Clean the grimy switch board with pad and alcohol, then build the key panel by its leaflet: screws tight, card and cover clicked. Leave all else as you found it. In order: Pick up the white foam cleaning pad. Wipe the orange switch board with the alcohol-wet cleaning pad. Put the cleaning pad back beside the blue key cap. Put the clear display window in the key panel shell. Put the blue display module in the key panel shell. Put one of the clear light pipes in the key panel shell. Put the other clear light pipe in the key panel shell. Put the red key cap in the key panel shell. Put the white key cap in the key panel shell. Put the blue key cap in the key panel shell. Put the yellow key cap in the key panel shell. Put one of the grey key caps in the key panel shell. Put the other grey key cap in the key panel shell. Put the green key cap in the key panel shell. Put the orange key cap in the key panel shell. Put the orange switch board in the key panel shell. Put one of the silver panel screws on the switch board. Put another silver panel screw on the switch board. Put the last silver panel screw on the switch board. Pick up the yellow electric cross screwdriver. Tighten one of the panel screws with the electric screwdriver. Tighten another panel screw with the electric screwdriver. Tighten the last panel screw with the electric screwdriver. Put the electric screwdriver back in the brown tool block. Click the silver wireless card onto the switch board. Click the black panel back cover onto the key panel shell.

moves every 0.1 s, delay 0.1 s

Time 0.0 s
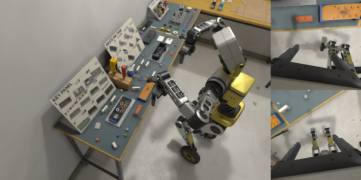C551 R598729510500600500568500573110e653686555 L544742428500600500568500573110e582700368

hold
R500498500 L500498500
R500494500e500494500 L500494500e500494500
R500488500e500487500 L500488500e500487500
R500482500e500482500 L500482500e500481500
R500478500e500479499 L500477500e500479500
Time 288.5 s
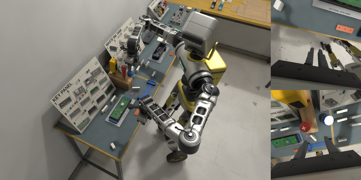C551 R501731489499600500545501589056e522682555 L519748390500600500545500589015e559680331

R518500561
R518501561
R519501561
R518501559501503499500
R517500555501509499500
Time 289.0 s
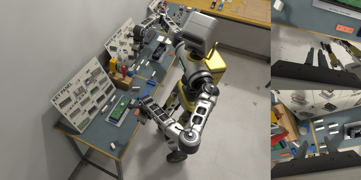C551 R512731525499600500547501589056e560684578 L519748390500600500545500589015e559680331

R515500550500519499500
R513500546500529500500e545505504 Le500500499
R512500544501534500500
R512500542501536500500
R510500533501528500500
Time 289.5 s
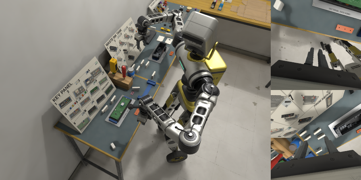C551 R520731550500600500585500553056e585686580 L519748390500600500545500589015e559680331

R505500515500514500500
hold
hold
hold
R500500500
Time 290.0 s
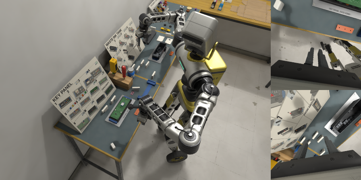C551 R521731554500600500591500542056e588686580 L519748390500600500545500589015e559680332

R501500503500502500500
R505500518500515500500
R510500534500529500500e519503496
R512500541500535500500e521504496
R512500542500536500500e520501496
R512500540500536500500e516499496
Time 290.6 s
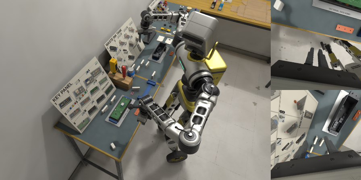C551 R525731568500600500600500501056e597686578 L519748390500600500545500589015e559681332

R512500538501536500500e514500496
R512500541501536500500e510501497
R513501545500536500500e507499498
R513505544500536500500e505501498
R512508541501536500500
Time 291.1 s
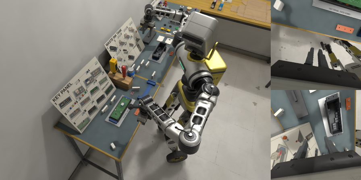C551 R532731591500600499578500437056e602687577 L519748390500600500545500589015e559681331

R512512541501536500500
R513515542501536500500
R512515540500536500500e496502501
R511514538500535500500e491504503
R510514537501535500500e490502503
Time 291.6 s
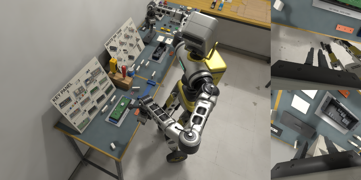C551 R539737611500600499526499403056e602686577 L519748390500600500545500589015e559681332

R510513537501535500500e488501503
R509512534501532500500e485501504
R508511529501527500500e486503503
R505508521501519500500
R503505513501511500500
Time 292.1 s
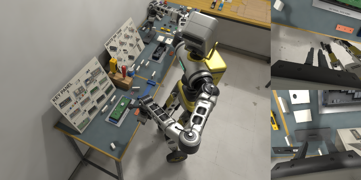C551 R545745631500600500462500408056e593688579 L519748390500600500545500589015e559681331

R501502505500505500500
R500500501
hold
hold
hold
R498507501
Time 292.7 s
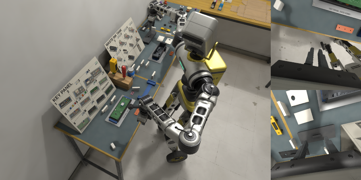C551 R545746634500600500455500411056e592688579 L519748390500600500545500589015e559681332

R495516502
R491529504
R489539504
R492538503501499501500
R497531501
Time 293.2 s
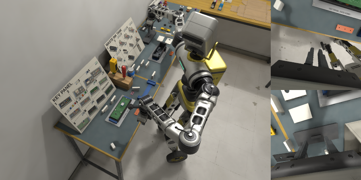C551 R542757635500600499455500410056e586689580 L519748390500600500545500589015e559681332

R500521500e495508500
R500513500
R500506501
hold
R500500500
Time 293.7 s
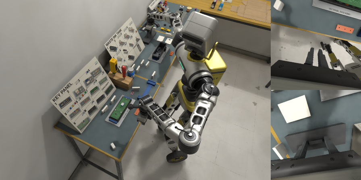C551 R541768635500600500456500410056e583692580 L519748390500600500545500589015e559680332

R500500499500500500460
R500500500500500499460
R500500500500500500460
R500500500500500500490
R501500500500500500490
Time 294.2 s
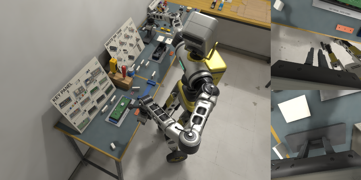C551 R541768635500600500456500410043e583692580 L519748390500600500545500589015e559681332

R500500500500500500490
R500500500
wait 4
R500492500
R500483500
R500472499
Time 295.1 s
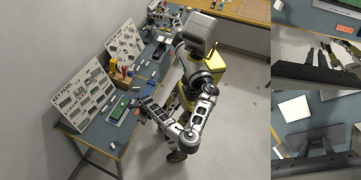C551 R541766635500600500456500410043e584691580 L519748390500600500545500589015e559681332

R501465498500499500500
R506465492500493500500
R512469484499485499500e527497496
R519474473500475499500e539500492
R522479464500467500500
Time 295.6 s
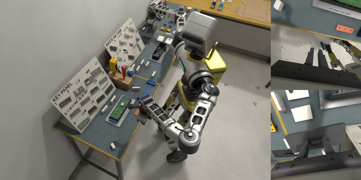C551 R544750632500600500467500406043e593688579 L519748390500600500545500589015e559680332

R518484459499464500500
R510488456498464500500
R501492455499464500500e524500489
R494495454499463500500e514503493
R488497452499463500500
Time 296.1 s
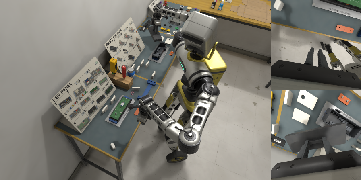C551 R550741607500600501537501407043e614687571 L519748390500600500545500589015e559680332

R485499451499463500500
R484499450499463499500e498501501
R483499450499463499500
R483499451499464500500
R484499451498464500500
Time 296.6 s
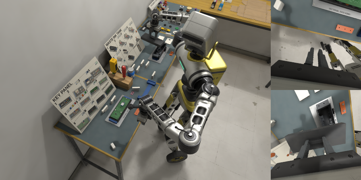C551 R542740581500600501588500453043e613687572 L519748390500600500545500589015e559680332

R484498451499464500500e483501508
R484498451499464500500e479502510
R484498451499464500500e472501511 Le500498500
R485498451499464500500e465500510
R484498452500464500500e461498511
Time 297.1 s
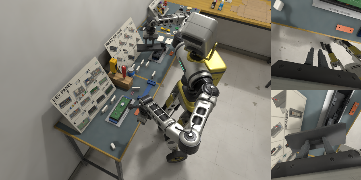C551 R533739554500600500598500520043e600686578 L519748390500600500545500589015e559680332

R484499452500464500500e453498509
R484498452499464500500e449498506
R486498455499466500500
R491498472499479500500
R497499490
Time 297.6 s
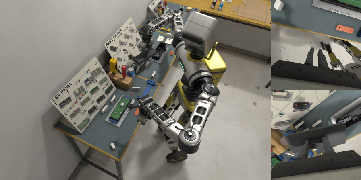C551 R525738530500600500566500575043e575685580 L519748390500600500545500589015e559680332

hold
hold
hold
hold
R493499479500487500500
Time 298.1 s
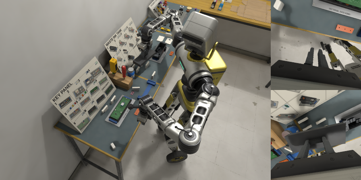C551 R525738529500600499565500576043e575685580 L519748390500600500545500589015e559680332

R486499457500476500500
R482498445501482500500
R481498442
R481497440e429495463
R481497439e435493456
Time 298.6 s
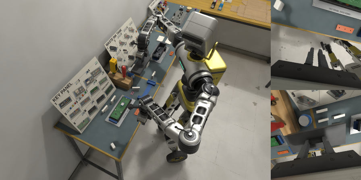C551 R516737504501600501545499589043e546684573 L519748390500600500545500589015e559680332

R480497440e443493450
R480498440
R480498440
R480497439
R480497439
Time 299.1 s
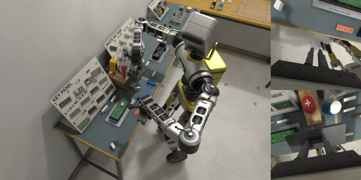C551 R506736471501600501545499589043e516682546 L519748390500600500545500589015e559680332

R480497440
R480498440499500501500
R479498440
R479497442
R478497448
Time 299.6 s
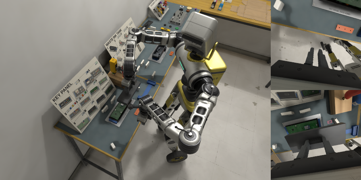C551 R495735438501600501545499589043e505681513 L519748390500600500545500589015e559680332

R473497463
R468497481
R464497503
R464497519
R472498522
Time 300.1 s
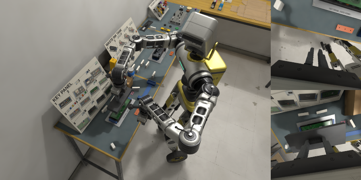C551 R480734427500600500545500589043e505681494 L519748390500600500545500589015e559680332

R483499515
R492499507
hold
hold
hold
hold
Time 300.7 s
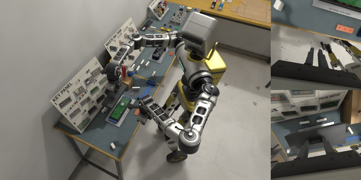C551 R473733432500600500545500589043e505681497 L519748390500600500545500589015e559680332

R503507498
R506516497
R512529495
R515539493
R515542492
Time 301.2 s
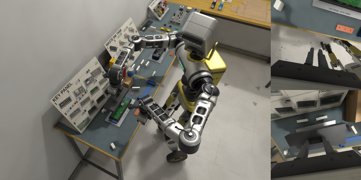C551 R478745430500600500545500589043e505687497 L519748390500600500545500589015e559680332

R513539493499499499500
R507534496
R502529499500500500500
R500519500
R500511500
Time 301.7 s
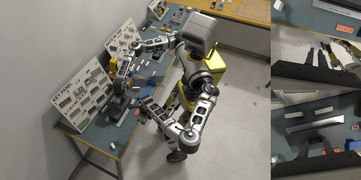C551 R481762428501600500545500589043e506696495 L519748390500600500545500589015e559680332

hold
R500503500
hold
hold
R500506500
R500510500
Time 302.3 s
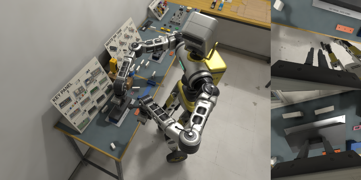C551 R481763428500600500545500589043e506696495 L519748390500600500545500589015e559680332

R500513500
R500516500
R500517500
R500516500
hold
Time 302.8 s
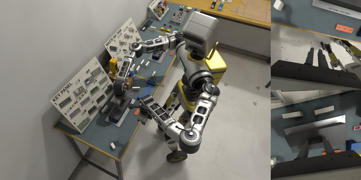C551 R481763428500600500545500589043e506696495 L519748390500600500545500589015e559680332

hold
R500511500
R500507500
R500502500
R500498500
R500497500
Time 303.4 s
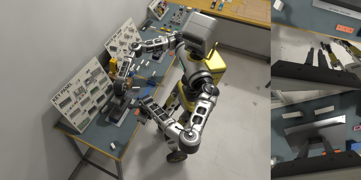C551 R481763428500600500545500589043e506696495 L519748390500600500545500589015e559680332

hold
hold
R500497500500500500511
hold
hold
hold
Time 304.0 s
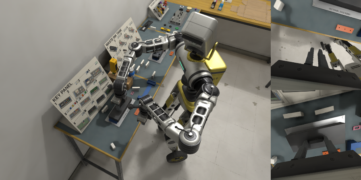C551 R481762428500600499545501589054e506696495 L519748390500600500545500589015e559680332

R500497500
R500491500
R500481501
R501472502
R504466511
